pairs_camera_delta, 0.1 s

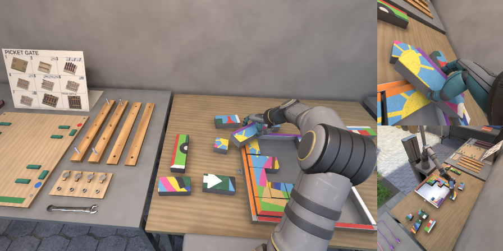R 268 24 787, -1 70 72, -53 -61 59, 52, tips 13 8 105, 18 73 106, 3 73 106. Base. Camera 669, 0 -70 -71

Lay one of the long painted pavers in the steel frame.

position x=+79 y=+10 z=-13 rotation rx=+0.0 ry=+15.8 rz=+15.3 grip=-15 thumb thumb_x=+3 thumb_y=+41 thumb_z=-13 index index_x=-1 index_y=-28 index_z=-5 middle middle_x=+0 middle_y=-17 middle_z=-3 | base forward=+0 left=+0 turn_left=+0.0
